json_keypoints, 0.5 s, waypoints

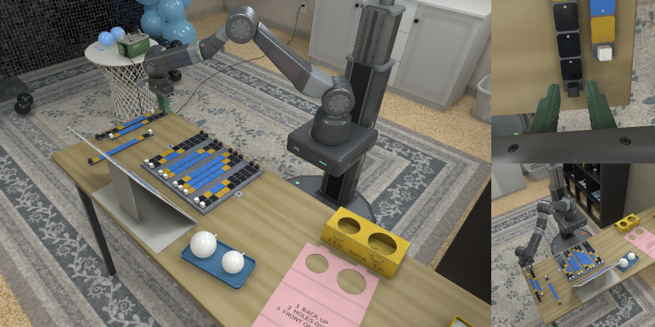R 441 -573 31, 0 0 -100, 0 -100 0, 27. Base. Camera 1175 572 841, -57 -52 -64, -69 72 2
{"arm": {"points": [440.6, -573.3, 150.9, 440.7, -549.7, 31.0, 440.6, -596.7, 30.9]}, "base": [0.0, 0.0, 0.000]}

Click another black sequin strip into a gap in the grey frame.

{"arm": {"points": [441.1, -573.5, 140.6, 440.8, -563.5, 20.6, 440.9, -583.5, 20.6]}, "base": [0.1, 0.2, 0.000]}
